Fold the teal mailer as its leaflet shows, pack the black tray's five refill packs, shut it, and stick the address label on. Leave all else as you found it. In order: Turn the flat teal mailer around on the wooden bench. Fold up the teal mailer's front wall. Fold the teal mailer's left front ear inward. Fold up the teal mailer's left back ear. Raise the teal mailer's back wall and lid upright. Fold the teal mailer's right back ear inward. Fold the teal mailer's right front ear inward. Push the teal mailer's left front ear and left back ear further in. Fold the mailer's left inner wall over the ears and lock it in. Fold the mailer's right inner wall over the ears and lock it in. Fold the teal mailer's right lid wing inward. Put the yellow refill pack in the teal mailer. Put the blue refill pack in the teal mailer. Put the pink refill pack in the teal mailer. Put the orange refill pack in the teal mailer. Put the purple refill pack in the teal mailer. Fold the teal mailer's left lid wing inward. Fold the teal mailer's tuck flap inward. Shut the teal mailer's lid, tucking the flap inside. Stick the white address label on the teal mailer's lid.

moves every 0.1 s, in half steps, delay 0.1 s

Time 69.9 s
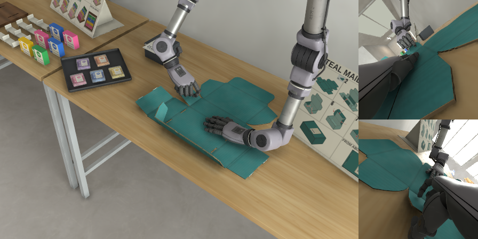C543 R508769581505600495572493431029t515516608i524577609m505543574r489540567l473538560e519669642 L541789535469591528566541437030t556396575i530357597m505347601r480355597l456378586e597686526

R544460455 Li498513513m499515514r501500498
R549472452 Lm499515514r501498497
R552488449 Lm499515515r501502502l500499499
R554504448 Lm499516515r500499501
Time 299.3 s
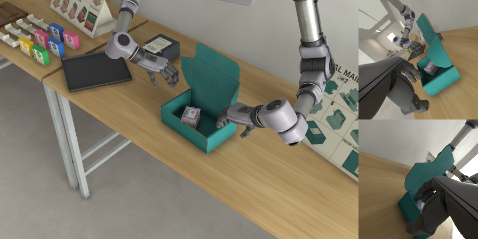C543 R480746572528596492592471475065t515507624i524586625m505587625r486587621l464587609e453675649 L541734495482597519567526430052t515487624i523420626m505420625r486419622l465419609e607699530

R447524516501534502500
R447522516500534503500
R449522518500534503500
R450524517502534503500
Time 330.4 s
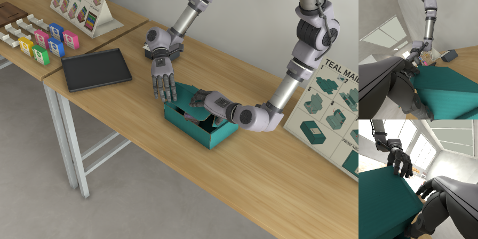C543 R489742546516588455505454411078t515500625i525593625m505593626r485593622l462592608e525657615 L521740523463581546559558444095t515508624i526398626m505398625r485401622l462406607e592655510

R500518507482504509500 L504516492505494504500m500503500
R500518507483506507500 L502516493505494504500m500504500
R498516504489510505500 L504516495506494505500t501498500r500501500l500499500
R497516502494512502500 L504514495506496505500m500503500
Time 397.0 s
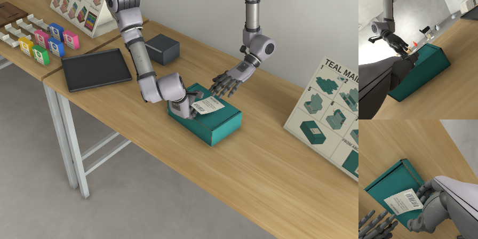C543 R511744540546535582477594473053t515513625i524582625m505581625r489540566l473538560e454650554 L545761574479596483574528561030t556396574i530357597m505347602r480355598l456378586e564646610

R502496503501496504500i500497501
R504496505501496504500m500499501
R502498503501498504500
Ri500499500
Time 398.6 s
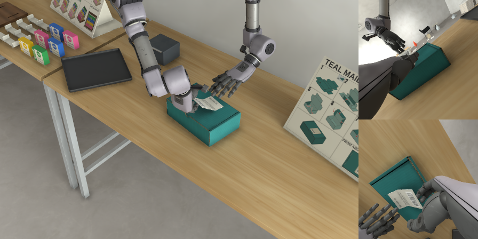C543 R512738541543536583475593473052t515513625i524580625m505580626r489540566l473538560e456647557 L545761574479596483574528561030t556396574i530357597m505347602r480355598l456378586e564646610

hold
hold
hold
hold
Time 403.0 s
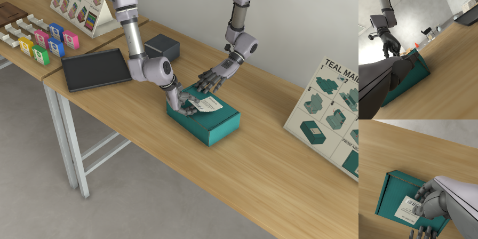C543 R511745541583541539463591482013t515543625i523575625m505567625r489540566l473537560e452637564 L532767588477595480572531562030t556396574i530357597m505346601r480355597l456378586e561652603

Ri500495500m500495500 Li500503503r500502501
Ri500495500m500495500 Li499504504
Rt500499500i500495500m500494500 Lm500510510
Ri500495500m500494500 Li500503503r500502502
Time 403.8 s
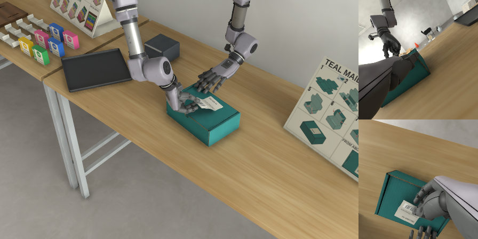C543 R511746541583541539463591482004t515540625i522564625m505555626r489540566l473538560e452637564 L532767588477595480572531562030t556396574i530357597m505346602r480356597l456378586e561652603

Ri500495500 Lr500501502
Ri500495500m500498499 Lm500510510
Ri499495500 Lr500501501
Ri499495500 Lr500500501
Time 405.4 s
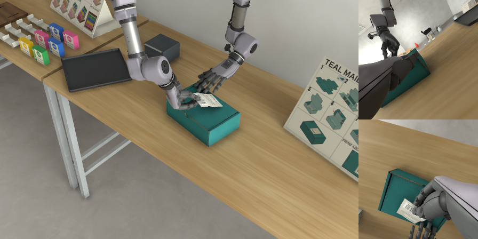C543 R512742541584536540467593485000t515542624i521554625m505551626r488541558l473538554e450636564 L532767588477595480572531562030t556396574i530357597m505347601r480355596l456378586e561652603

R498486501502496496500
R497490500502494496500m500496498r500501499l500501499 Lm500512512r500501501
R497494500503492498500 Li499503503
R498496501503492498500
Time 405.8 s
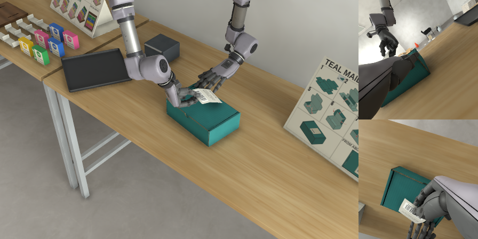C543 R511739541583533544470594485000t515541624i521554625m505551626r488542557l472539552e448635563 L532767587477595480572531562030t556396574i530357597m505346602r480355597l456378586e561652603

R498496501500492497500 Lr500501502
R497496502500490497500
R497496500502490499500
R497496500502494499500 Lr500501501
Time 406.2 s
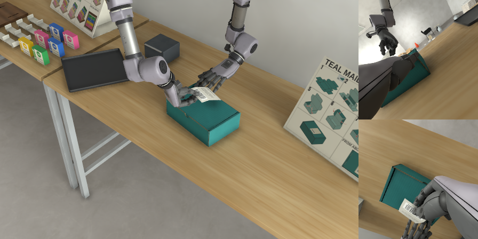C543 R510738542581531550473595484000t515541624i521554625m505551626r488542557l472539552e447636562 L532767587477595480572531562030t556396574i530357597m505347602r480355598l456378586e561652603

R500498500 Lr500501500
hold
Lr500501501
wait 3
R502500499
hold
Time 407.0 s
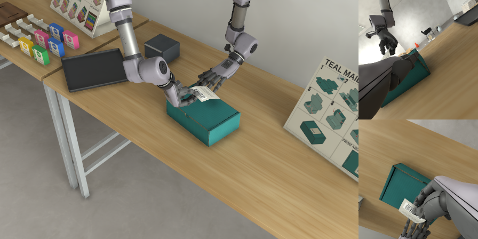C543 R511738542580531551473595484000t515541624i521554625m505551626r488542557l472539552e447636562 L532767587477595480572531562030t556396574i530357597m505347602r480355597l456378586e561652603

Li500502502
hold
Lm500511512
R501502502499500498500 L504504502
R500506500495500496500 L503490500i499502503
R500510500489498495500 L506476498
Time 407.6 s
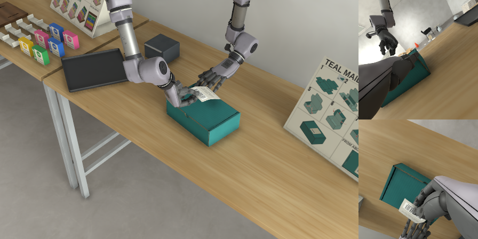C543 R511739542581531550475595483000t515541624i521554625m505551626r488542557l472539552e447636562 L532766587478595480572530562028t556396574i530358598m505349605r480356598l456378586e560650604

R500510500489498495500 L511470495i500499500m500508508r500499500
R500510500489500495500 L518470487i500498498m500504503
R500512500489500495500 L523476473m500498497
R500512500489500495500 L530486463m500492492
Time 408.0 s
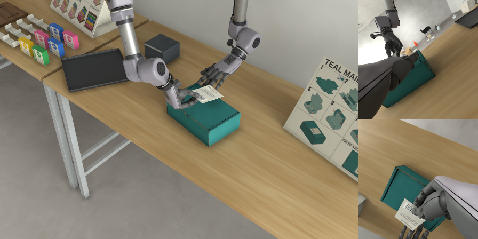C543 R510741542581532549478594475000t515541624i521554625m505551626r488542557l472539552e449636562 L535760584479596482573528562024t556396574i530358599m505356612r480355598l456378586e559643610

R500514497489500495500 L532496459i500500499m500492492
R499516498490500497500 L530500456m500494493
R496518498491500502500 L526502458i500501500
R496518498494500505500 L521502467i500497496
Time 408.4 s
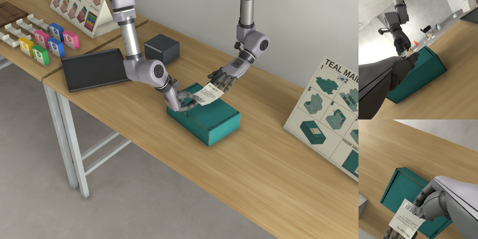C543 R510744541582534546480593468000t515541624i521554625m505551626r488542557l472539552e451638563 L542760575479596482573527562027t556396574i530361602m505347602r480355598l456378586e562644610

R496518498495500506500 L511502485
R496516498495500506500
R497510500
hold
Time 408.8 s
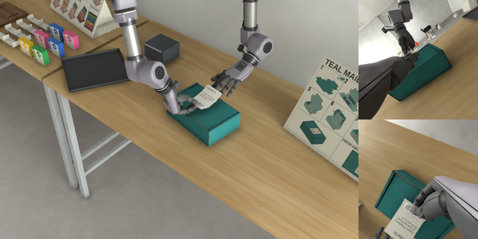C543 R509748541581538545477591465000t515541624i521554625m505551626r488542557l472539552e452639562 L544760573479596482573528563028t556396574i530360601m505347602r480355598l456378586e562645610

Li500501500
Li500497496
L504500502500502500500
L512502509
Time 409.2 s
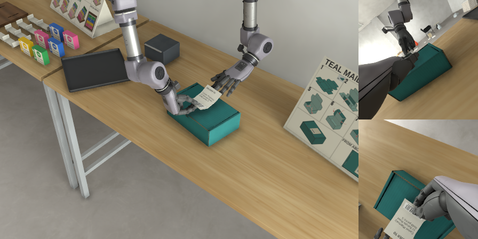C543 R509748541581538545477591465000t515541624i521554625m505551626r488542557l472539552e452639562 L544760574479596482573528562028t556396574i530360601m505347602r480355598l456378586e563645610

L522506516500502500500
L524506519
L525504517500502500500i500501500
L523502518i500497496
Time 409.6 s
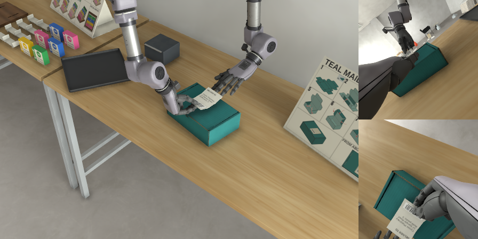C543 R509748541581538545477591465000t515541624i521554625m505551626r488542557l472539552e452639562 L548761577479596482574528561028t556396574i530360601m505347602r480355598l456378586e566646611

L522500516
hold
L501500502
Li500501500
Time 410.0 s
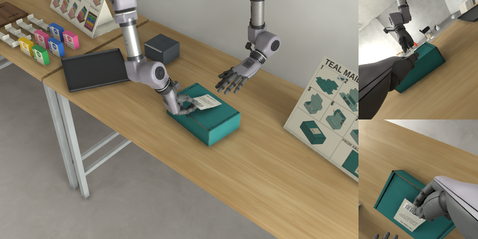C543 R509748541581538545477591465000t515541624i521554625m505551626r488542557l472539552e452639562 L551761579479596482574528561028t556396574i530360601m505347602r480355598l456378586e568646612

Li500497496
L494500495
L478498484
L468500476
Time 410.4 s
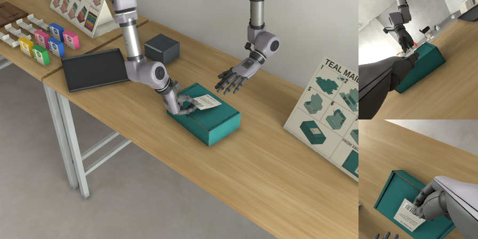C543 R510748541581538545477591465000t515541624i521554625m505551626r488542557l472539552e452639562 L549761578479596482574528561028t556396574i530360601m505347602r480355598l456378586e567646611

L465504473i500501500
L472510476i500497496
L480518483
L488522491
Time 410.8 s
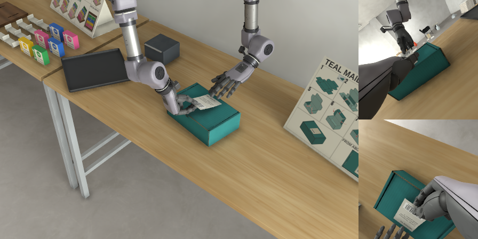C543 R509748541581538545477591465000t515541624i521554625m505551626r488542557l472539552e452639562 L543764573479596482574527561028t556396574i530360601m505347602r480355598l456378586e563648608

L495520496
L499518498i500501500
L500518500i500499498
L500516500i500498498m500501502
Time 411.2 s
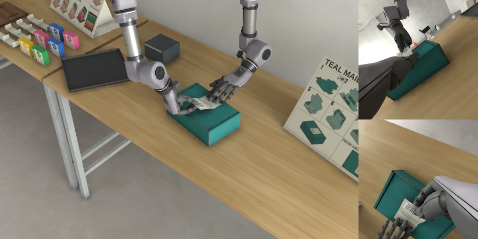C543 R510748541581538545477591465000t515541624i521554625m505552626r488542557l472539552e452639562 L542767572478596482574529561030t556396574i530357598m505346600r480355597l456378586e564651604

Li500498498m500501502r500503503
L500508500503500498500i500499498r500503503
Rt501508498i500495498 Li500500498r500502502
Li500500499r500501501
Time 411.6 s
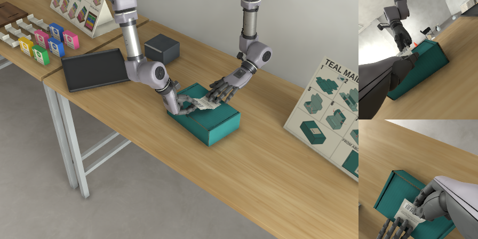C543 R510748541581538545477591465000t515541625i521553625m505552626r488542557l472539552e452639562 L542767572477595481574530561031t556396574i530356596m505345600r480354596l456378586e564652603

R500498500t500505499i500497499m500498499 Li500500499r500501500
R501496502t500501500i500499500m500499500 Li500501499r500501501
R501494502t500500499i500501500m500501500 Li500500499m500503504r500502502
R501494502t500499499i500501500 Li500500499m500504504
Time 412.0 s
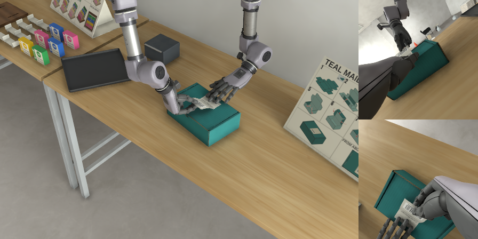C543 R510747541581538545477591465000t515540625i521554625m505552626r488542557l472539552e452638563 L542767572477595481574530561031t556396574i530356596m505344599r480354596l456378586e564652603

R502494503i500502500m500501499 Li500499497m500505505
R502494503t500499500i500502500m500501500 Li500499497m500505505r500502503
R501494502t500496500i501505500m500504500 Li500498495m500505506
Rt500493500i501509500m500510499r500499504l500499503 Li500498495r500503503
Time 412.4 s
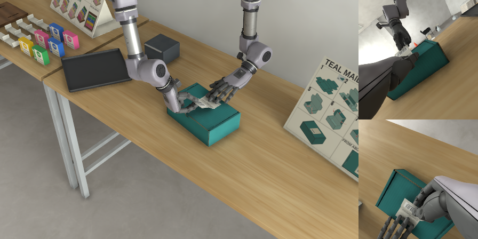C543 R510746542581538545477591465002t515539624i521556625m505555626r488542557l472539552e452637564 L542767572477595481574530561031t556396574i530355595m505345600r480354596l456378586e564652603

Rt500493500i501510500m500510499r500499505l500499504 Li500497494
Ri501509500m500505499r500498506l500499505 Li500497494m500506507r500503503
R502500499m500499500r500499505l500499504 Lr500503504
Rm500498500 Li500499499m500507508
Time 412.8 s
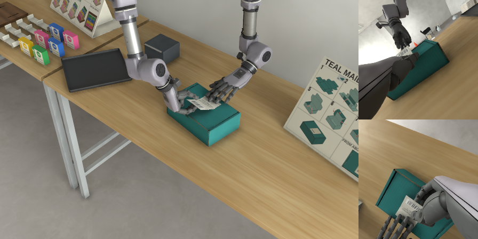C543 R510746542581538545477591465018t515532624i522567625m505562625r489540565l473538558e452637564 L542767572477595481574530561032t556396574i531354594m505345600r480354596l456378586e564652603

Ri500500501m500498500r500500502l500500502 Li500500501
Ri500496500l500500501 Lr501504504
Rt499491500i500497500m500493500 Li500501501m500508508
Li500502503
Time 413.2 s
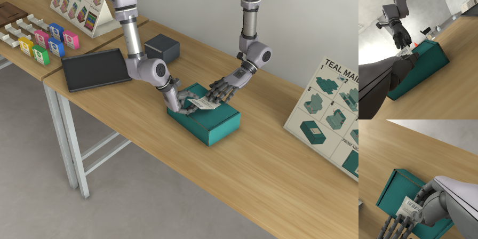C543 R510746542581538545477591465018t514530624i522565625m505560625r489540566l473538559e452637564 L542767572477595481574530561031t556396574i531355594m505345601r480355597l456378586e564652603

Lm500508508
Lr501504504
Rm500497500 Li500501500m500508509
Rm500496500 Lr501504505
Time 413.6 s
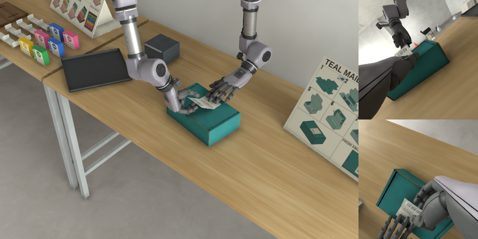C543 R510746542581538545477591465022t514523624i522565625m505554626r489540566l473538559e452637564 L542767572477595481574530561030t556396574i530356597m505346601r480356597l456378586e564652603

Rm500496500 Lr501505505
Rm500497500 Lr501504505
Lm500508508r500503504
hold
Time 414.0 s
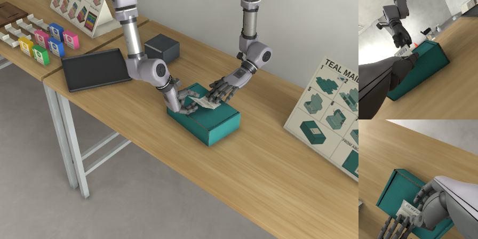C543 R510746542581538545477591465020t514523624i522565625m505551626r489540566l473538559e452637564 L542767572476595481573531561030t556396574i530357597m505347602r480356598l456378586e564652603

hold
R495502496 Li500500498m500508508r500502503
R491504494m500499499 Li500500498
R488504491 Li500499497r500502502
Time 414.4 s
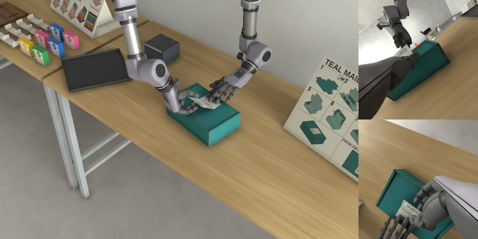C543 R509746541581538545477591465021t514523624i522565625m505553627r489540566l473538559e451638563 L542767572477595481573530561030t556396574i530357597m505346602r480355598l456378586e564652603

R490504490m500496498 Li500499496
Rm500494498 Li500498495r500502501
Rm500494499 Li500498495
Rm500494499 Li500501501r501503503
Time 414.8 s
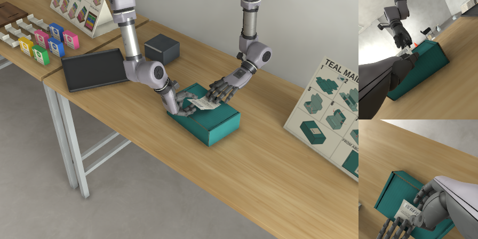C543 R509747540581538545477591465021t514523624i522565625m505552628r489540566l473538559e450638562 L542767572477595481574530561031t556396574i531355593m505346601r480355597l456378586e564652603

Rm500495499 Lm500509510r501504504
Li499504506r501504505
Li500502504
R498500501 Lm500510510
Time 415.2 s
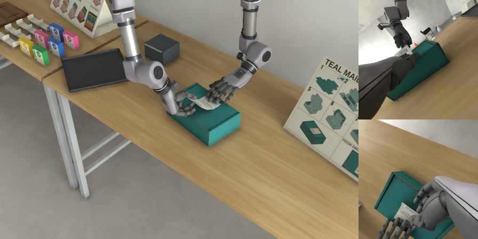C543 R508747540581538545477591465018t514523624i522565625m505548627r489540566l473538559e450638562 L542767572477595481574530561030t556396574i530357597m505346601r480356598l456378586e564652603

Li500501501m500509509
R500500503 Li500500501m500509509
R501500502 Lm500509509r501503503
hold
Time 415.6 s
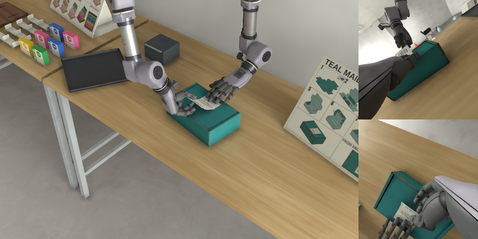C543 R508747540581538545477591465018t514523624i522565625m505548627r489540566l473538559e450638562 L542767572477595481574530561030t556396574i530356597m505346602r480356598l456378586e564652603

Li500501501
R496500495 Li500502502m500510510
R487502489
R479504481 Li500501500
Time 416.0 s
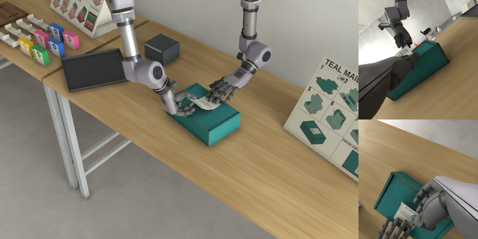C543 R507747539581538545477591465018t514523624i522565625m505548627r489540566l473538559e449638561 L542767572477595481574530561030t556396574i530357597m505346602r480356598l456378586e564652603

R469502475
R462498468
R457492465 Lr500502503
R454480461 Li500500501
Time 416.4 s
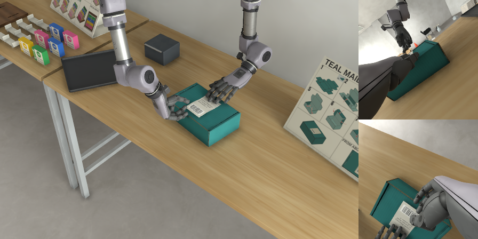C543 R497746531581538545477591465018t514523624i522565625m505548627r489540566l473538559e441638556 L542767572477595481574530561030t556396574i530357596m505346602r480355598l456378586e564652603

R456462463 Li500499500
R462452468 Li500501502
R468454474 Li500501501r501503503
R479468481 Li500500499
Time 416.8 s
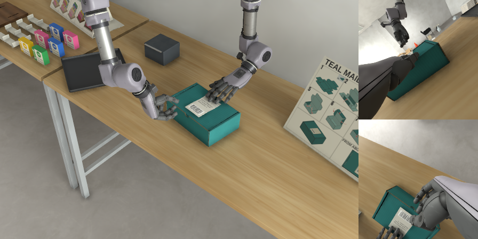C543 R490737525580538545477591465018t514523624i522565625m505548627r489540566l473538559e429631550 L542767572477595481573530561030t556396574i530356597m505346602r480355598l456378586e564652603

R491486492 Li500500499r500503502
Li500501501r500502502
hold
hold
hold
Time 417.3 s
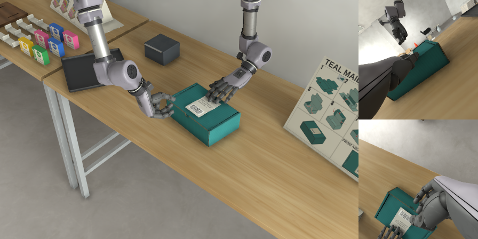C543 R489736524581538545477591465018t514523624i522565625m505548627r489540566l473538559e427630549 L542767572477595481574530561030t556396574i530357596m505346602r480355598l456378586e564652603

L501490502
L500476500m500511511
L487476489504498495500m500508508r501500500
L471484477m500506506r500498498
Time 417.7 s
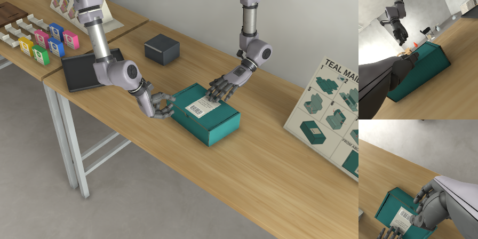C543 R489736524581538545477591465018t514523624i522565625m505548627r489540566l473538559e427630549 L540763571479596482574528562025t556396574i530357597m505356611r480357599l456378586e562648607

L460498470m500501501
L467508472m500494494
L483518483m500490490
L494522495m500492491
